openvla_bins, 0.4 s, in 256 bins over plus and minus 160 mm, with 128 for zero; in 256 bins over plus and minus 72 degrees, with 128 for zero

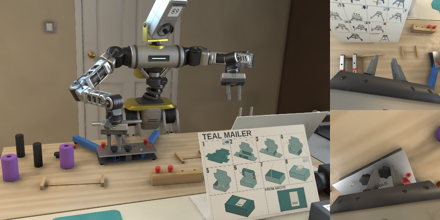R -219 167 1549, -4 96 28, -100 -2 -6, 29. L 329 -57 1703, 0 94 -33, -100 -2 -5, 36. Base. Camera 670, 4 -96 -28

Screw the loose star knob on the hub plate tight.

128 128 128 125 214 154 58 128 128 128 128 128 128 84 128 128 128
